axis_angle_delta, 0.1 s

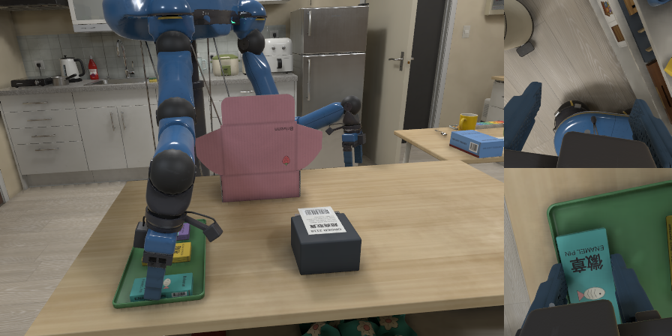R 492 -717 827, -19 -17 -97, -65 76 0, 48. L 538 224 769, 13 -5 -99, -1 -100 5, 94. Base. Camera 959 -1045 1247, -55 76 -35, 82 57 -4

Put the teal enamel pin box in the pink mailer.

right position: 0.0 0.0 -0.1; rotation: 0.55 0.52 0.65 0.1; gripper: 4.1
left position: 0.0 0.0 0.0
base: 0.0 0.0 0.0
